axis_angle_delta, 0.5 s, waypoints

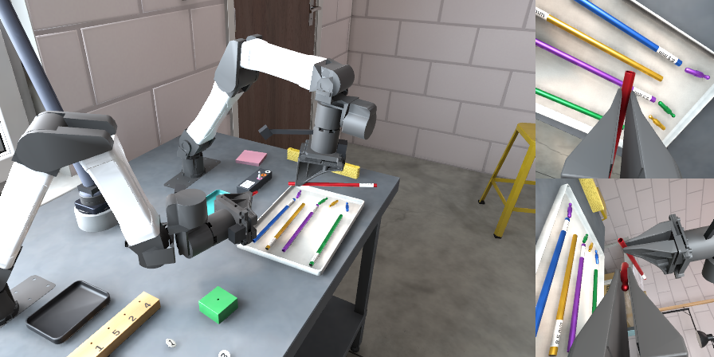R 352 107 107, 33 94 -1, 6 -1 100, 7. L 423 222 106, -8 -5 -100, -28 96 -2, 7. Camera 740 -556 581, -40 78 -49, 89 45 0

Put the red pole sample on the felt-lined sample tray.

right position: 1.2 2.4 0.6; rotation: 0.62 -0.74 -0.27 0.9; gripper: 0.0
left position: -2.9 -1.3 1.6; rotation: -0.04 0.10 0.99 47.5; gripper: 0.0
